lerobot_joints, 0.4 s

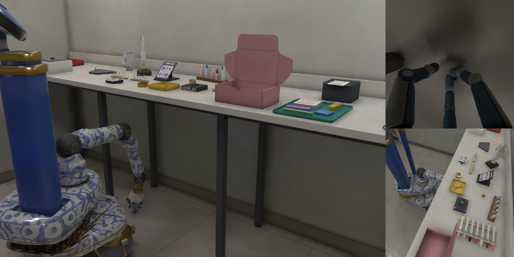R joints 20 88 0 78 59 22 40, 517 -86 18, 14 28 -95, -43 -85 -31, 17, tips 0 -32 147, 7 4 147, -7 4 147. Torso joints 27. Base. Camera -1297 -922 1153, 92 24 -30, 24 -97 -1
{"j1.pos": 20.0, "j2.pos": 88.1, "j3.pos": -0.3, "j4.pos": 78.2, "j5.pos": 58.8, "j6.pos": 21.5, "j7.pos": 40.5, "grip.pos": 12, "thumb_x.pos": 0.0, "thumb_y.pos": -32.4, "thumb_z.pos": 147.0, "index_x.pos": 7.3, "index_y.pos": 4.0, "index_z.pos": 146.8, "middle_x.pos": -7.5, "middle_y.pos": 4.2, "middle_z.pos": 146.7, "t1.pos": 27.3, "forward.pos": 0.0, "left.pos": 0.0, "turn_left.pos": 0.0}

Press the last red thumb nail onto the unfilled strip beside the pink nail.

{"j1.pos": 25.1, "j2.pos": 87.5, "j3.pos": 1.5, "j4.pos": 80.8, "j5.pos": 60.7, "j6.pos": 18.9, "j7.pos": 37.9, "grip.pos": 11, "thumb_x.pos": 0.0, "thumb_y.pos": -32.5, "thumb_z.pos": 147.0, "index_x.pos": 6.8, "index_y.pos": 3.9, "index_z.pos": 146.9, "middle_x.pos": -6.8, "middle_y.pos": 4.2, "middle_z.pos": 146.5, "t1.pos": 27.2, "forward.pos": 0.0, "left.pos": 0.0, "turn_left.pos": 0.0}
